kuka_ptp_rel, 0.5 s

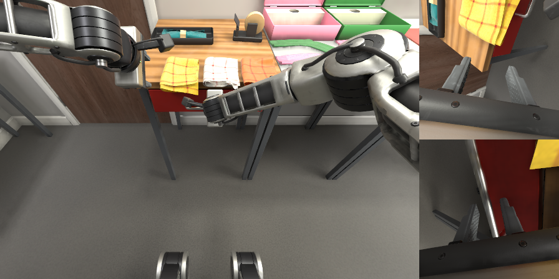R joints 86 1 -130 68 -142 47 18, 619 -14 711, 74 2 -67, 67 1 74, 34. L joints 113 41 -120 113 -127 60 -2, 548 165 903, 71 1 -71, -71 -1 -71, 56. Torso joints 305. Base. Head 0 52. Camera 115 0 1171, 62 0 -79, 0 -100 0

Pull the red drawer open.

R: GRIP(12.7)
